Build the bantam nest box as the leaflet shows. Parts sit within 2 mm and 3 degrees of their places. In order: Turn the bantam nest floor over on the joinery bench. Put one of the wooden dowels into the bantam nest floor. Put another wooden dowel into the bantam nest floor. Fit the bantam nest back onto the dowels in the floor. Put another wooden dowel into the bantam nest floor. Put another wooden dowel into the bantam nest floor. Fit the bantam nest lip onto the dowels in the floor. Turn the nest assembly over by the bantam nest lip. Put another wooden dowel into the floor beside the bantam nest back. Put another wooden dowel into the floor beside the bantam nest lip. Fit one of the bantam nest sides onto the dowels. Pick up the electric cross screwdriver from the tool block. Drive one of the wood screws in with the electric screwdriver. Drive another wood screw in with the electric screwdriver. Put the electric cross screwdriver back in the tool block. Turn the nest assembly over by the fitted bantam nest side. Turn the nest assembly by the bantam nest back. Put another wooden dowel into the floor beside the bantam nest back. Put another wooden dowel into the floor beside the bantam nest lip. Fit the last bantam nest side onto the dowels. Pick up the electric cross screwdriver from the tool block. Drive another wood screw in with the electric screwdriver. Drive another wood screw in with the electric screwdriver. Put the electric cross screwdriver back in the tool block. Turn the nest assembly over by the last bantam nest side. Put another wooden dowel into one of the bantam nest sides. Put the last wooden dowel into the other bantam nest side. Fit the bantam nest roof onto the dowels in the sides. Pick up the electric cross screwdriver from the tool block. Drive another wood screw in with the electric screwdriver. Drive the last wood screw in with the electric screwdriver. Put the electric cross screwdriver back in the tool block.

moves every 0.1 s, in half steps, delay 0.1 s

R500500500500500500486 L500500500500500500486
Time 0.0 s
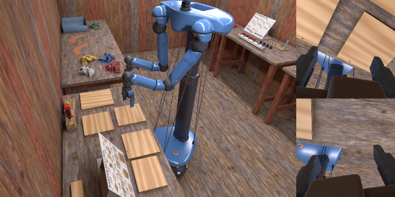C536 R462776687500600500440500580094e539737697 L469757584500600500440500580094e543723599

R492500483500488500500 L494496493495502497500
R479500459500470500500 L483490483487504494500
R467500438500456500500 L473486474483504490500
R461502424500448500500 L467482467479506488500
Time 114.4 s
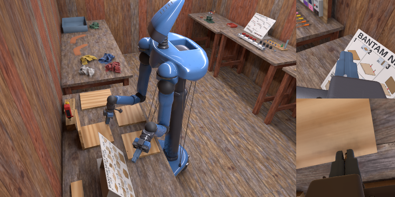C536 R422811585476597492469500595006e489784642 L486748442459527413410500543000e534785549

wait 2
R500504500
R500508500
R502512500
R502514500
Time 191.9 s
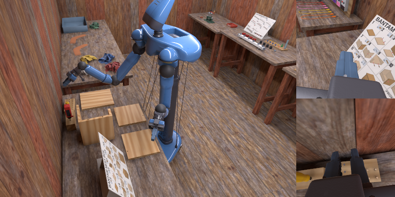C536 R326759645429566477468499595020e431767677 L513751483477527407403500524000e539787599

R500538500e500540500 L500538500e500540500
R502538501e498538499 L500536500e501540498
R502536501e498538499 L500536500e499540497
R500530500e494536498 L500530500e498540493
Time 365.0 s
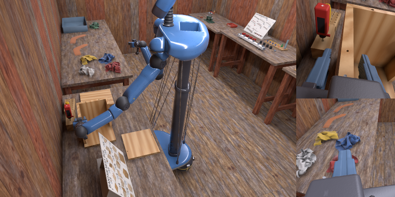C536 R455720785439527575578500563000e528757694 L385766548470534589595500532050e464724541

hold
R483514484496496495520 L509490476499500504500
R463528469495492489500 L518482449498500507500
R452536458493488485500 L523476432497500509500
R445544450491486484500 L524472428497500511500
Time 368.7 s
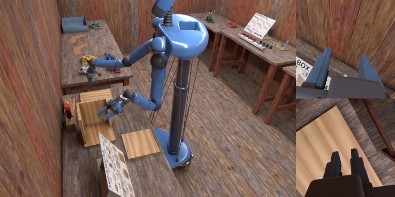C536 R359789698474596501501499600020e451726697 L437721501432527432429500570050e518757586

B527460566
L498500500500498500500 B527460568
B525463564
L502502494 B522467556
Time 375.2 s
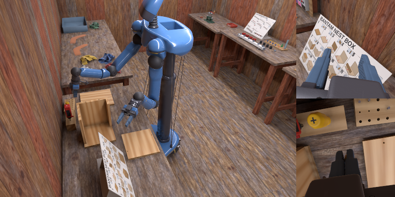C536 R358767617481598496468498595006e429735666 L465734501458527413410500543050e516771606

R568432419496500502500
R568434421496498504500
R567438425495498505500
R562448435
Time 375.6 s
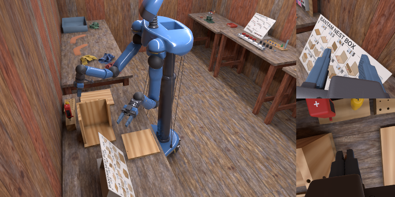C536 R373752600478597493467499595006e434730656 L465735501458527413410500543050e516771606

R553460446498500504500
R543480461 L500500500
R531500473
R516518486
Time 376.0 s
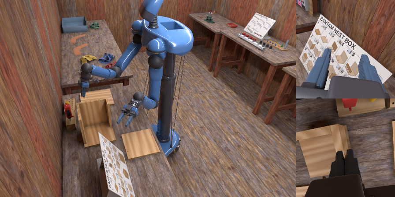C536 R384745589476597492467500595006e439728650 L466735501458527413410500543050e516771606

R504530496
R500522502
hold
R500500500
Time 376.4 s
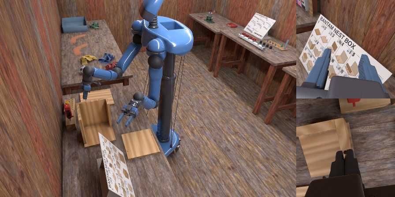C536 R385750588476597492467500595006e440730651 L465735501458527413410500543050e516771606

hold
hold
R498500498
R495502493
hold
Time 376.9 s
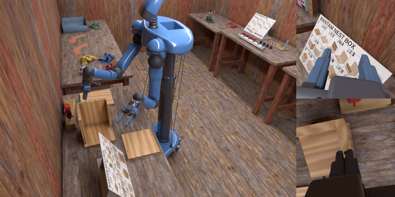C536 R385750587476597492467500594006e440729651 L465735501458527413410500543050e516771606

hold
hold
hold
R500502502
R500508502
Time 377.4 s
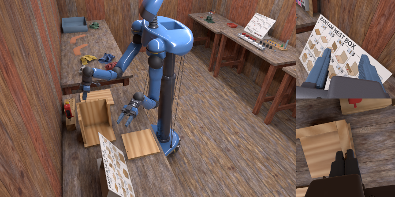C536 R385750587476597492467500594006e440729650 L465735501458527413410500543050e516771606

R500512500
R500514500
R500510500
hold
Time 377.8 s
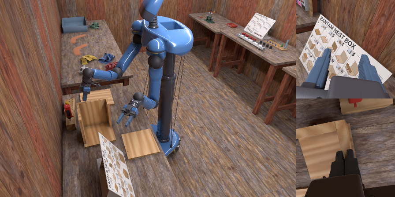C536 R384753587476597492467500595006e440730651 L465735501458527413410500543050e516771606

hold
hold
R502510500
R502516500
R500510500
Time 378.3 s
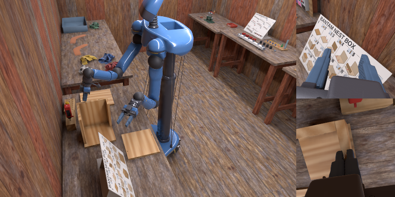C536 R385753587475596491467500595006e441730651 L466734501458527413410500543050e516771606

R500504500500500498510
R500502500500500500508
hold
hold
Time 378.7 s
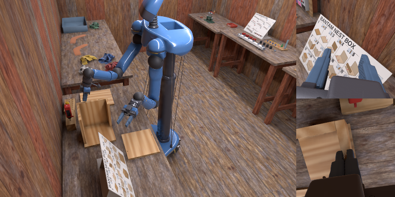C536 R385753587475597491467500595012e441731651 L465735501458527413410500543050e516771606

hold
hold
R502496502
R504486502
R504478502
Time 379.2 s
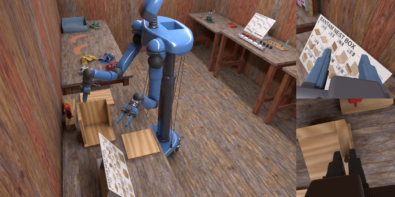C536 R385753587475597491467500595014e441730651 L465735501458527413410500543050e516771606

R504482500
R502490500
hold
hold
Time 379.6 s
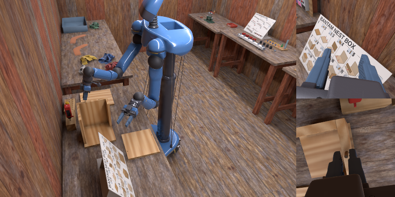C536 R385750587475597491467500594014e441730651 L465735501458527413410500543050e516771606

R500498500500500500486
hold
hold
R500500500
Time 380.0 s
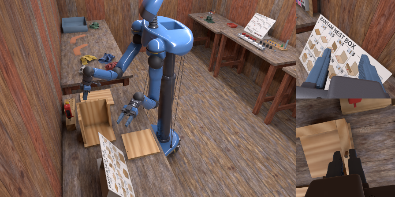C536 R385750587475597491467500595000e440730650 L465735501458527413410500543050e516771606

hold
hold
R500502500
R500514500
R500526502
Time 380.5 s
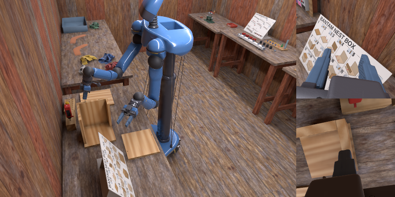C536 R385751587475597491467500594000e441730651 L465735501458527413410500543050e516771606

R500532502
R500542502
R500550502
R500556502
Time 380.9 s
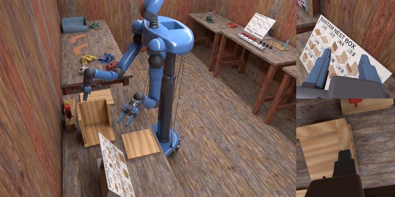C536 R385754587474596490467501594000e441732652 L466734502458527413410500543050e516771607

R500558502
R500560502
R500558502
hold
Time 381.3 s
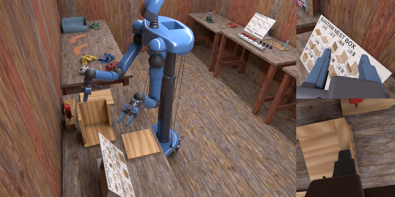C536 R385755587473596489467502594000e442733652 L467734502458526413410500543050e516771607

hold
R500532502
R500506502507500493520
R498480504
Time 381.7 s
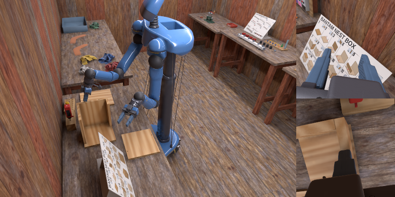C536 R385755587474596490467501594000e442733652 L466734502458527413410500543050e516771607

R493456507
R483454522
R471470539
R456492553
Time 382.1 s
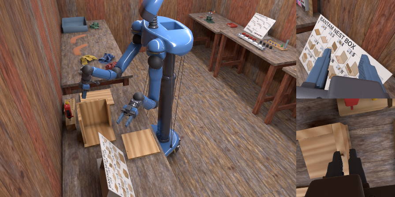C536 R381747591475597492467500594020e438729652 L466734501458527413410500543050e516771606

R440508565
R429520574
R424528584
R423532588
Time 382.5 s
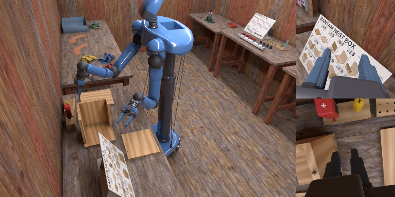C536 R366751608476597492467500594020e431733661 L465735501458527413410500543050e516771606

R423534588
R423538590
R424540586
R424542586
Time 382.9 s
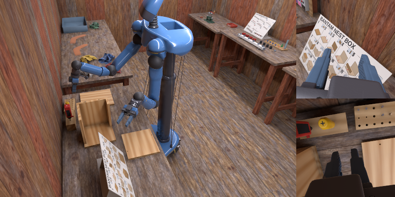C536 R349759627476597492467500594020e424735673 L465734501458527413410500543050e516771606

R426542586
R426542584
R428542580
R435538573
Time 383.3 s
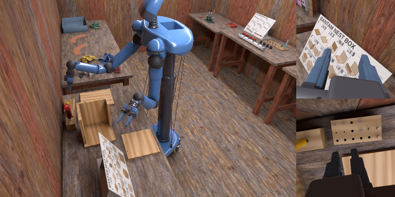C536 R332769646476597492467500594020e417733683 L465735501458527413410500543050e516771606

R444534564
R456526551
R468520536
R482510518
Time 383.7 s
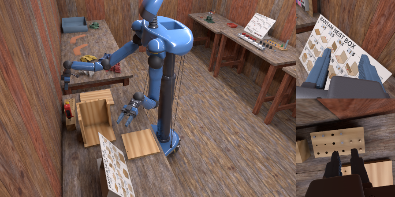C536 R322775658476597492467500594020e411728688 L465735501458527413410500543050e516771606

hold
R500498500
hold
R502500500
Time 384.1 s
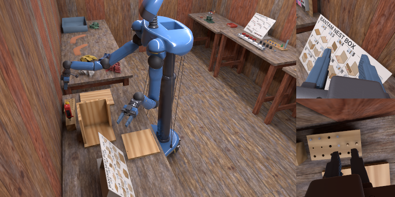C536 R321776659476597492467500594020e411728689 L465735501458527413410500543050e516771606

R502508500e500510500 L500508500e500508500
R500522500e500522500 L500522500e500522500
R500536500e500534500 L500534500e500536500
R500546500e500540500 L500546500e502540504
